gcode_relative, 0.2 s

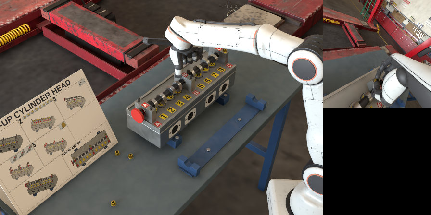R 499 -446 185, 0 0 -100, -12 -99 0, 0, tips 23 50 155, 28 79 157, 9 63 100, -14 60 89, -31 58 80. Base. Camera 478 805 1178, 5 -73 -68, -100 -7 0

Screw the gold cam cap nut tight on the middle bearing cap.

G4 P0
